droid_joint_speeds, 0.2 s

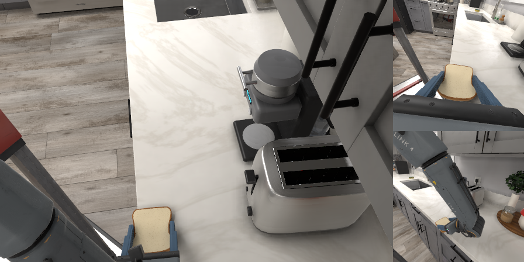R joints -6 39 110 44 75 26, 434 228 18, -54 62 -58, 75 66 0, 87. Torso joints 651. Camera 707 33 862, -34 48 -81, 81 58 0

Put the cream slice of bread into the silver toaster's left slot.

[-0.02, 0.01, -0.04, -0.24, 0.11, -0.10, 0.29, 0.000]
